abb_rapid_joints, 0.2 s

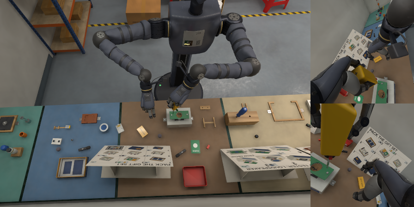R joints 117 68 -123 124 58 -54 69, 515 -268 982, 6 8 -100, 100 0 6, 70, tips 15 4 125, 24 89 126, 6 90 125, -10 40 67, -21 39 59. L joints 93 6 -75 86 75 -72 30, 521 -144 1090, -2 -2 -100, -63 78 0, 36, tips 16 -20 124, 24 -71 126, 6 -71 125, -10 -43 56, -22 -42 51. Torso joints 679. Base. Camera 936 -242 1961, -43 -1 -91, 4 100 -3
T_ROB_R: MoveAbsJ [117.1,68.2,-123.3,123.9,57.5,-53.6,69.2], vmax, fine, tool0;
T_ROB_R: g_MoveTo 70.1;
T_ROB_R: Set_thumb [15.2,4.3,124.8];
T_ROB_R: Set_index [23.5,89.4,125.6];
T_ROB_R: Set_middle [6.1,89.5,125.2];
T_ROB_R: Set_ring [-9.6,40.4,66.6];
T_ROB_R: Set_little [-21.5,39.0,59.3];
T_ROB_L: MoveAbsJ [92.9,6.5,-75.1,86.2,74.8,-72.1,30.3], vmax, fine, tool0;
T_ROB_L: g_MoveTo 35.7;
T_ROB_L: Set_thumb [15.7,-20.1,124.3];
T_ROB_L: Set_index [23.6,-71.0,125.6];
T_ROB_L: Set_middle [6.3,-70.7,125.2];
T_ROB_L: Set_ring [-10.2,-43.3,55.8];
T_ROB_L: Set_little [-22.2,-42.2,50.6];
Set_torso [679.1];
Set_base [0.0,0.0,0.0];

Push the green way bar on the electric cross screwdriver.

T_ROB_R: MoveAbsJ [116.8,69.2,-122.6,121.8,59.3,-57.7,62.6], vmax, fine, tool0;
T_ROB_R: g_MoveTo 70.3;
T_ROB_R: Set_thumb [15.3,4.2,124.8];
T_ROB_R: Set_index [23.5,89.6,125.6];
T_ROB_R: Set_middle [6.1,89.6,125.6];
T_ROB_R: Set_ring [-9.5,40.4,66.2];
T_ROB_R: Set_little [-21.3,39.0,59.2];
T_ROB_L: MoveAbsJ [92.4,6.1,-75.6,86.4,73.6,-71.5,31.4], vmax, fine, tool0;
T_ROB_L: g_MoveTo 21.2;
T_ROB_L: Set_thumb [18.9,-55.8,111.5];
T_ROB_L: Set_index [22.0,-52.1,119.6];
T_ROB_L: Set_middle [5.7,-53.1,117.7];
T_ROB_L: Set_ring [-10.4,-43.2,55.4];
T_ROB_L: Set_little [-21.8,-42.2,50.7];
